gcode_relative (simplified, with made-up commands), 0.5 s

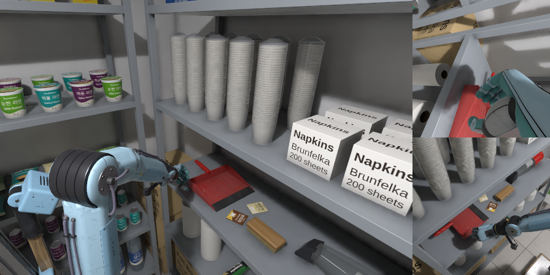R 673 252 96, 61 -12 -78, 24 97 4, 34, tips 15 22 125, 21 71 126, 4 72 125, -12 71 122, -28 75 109. Camera 229 -498 741, 54 72 -43, 80 -60 1

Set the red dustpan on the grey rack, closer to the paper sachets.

G91 G1 X22.9 Y8.5 Z-2.6 A11.7 B5.0 C-15.2 S25.1
M100 (thumb) 0.1 4.5 -1.0
M100 (index) -0.1 -4.0 -0.6
M100 (middle) 0.0 -2.6 -1.0
M100 (ring) 0.0 -2.6 0.1
M100 (little) -0.1 -3.2 -0.1
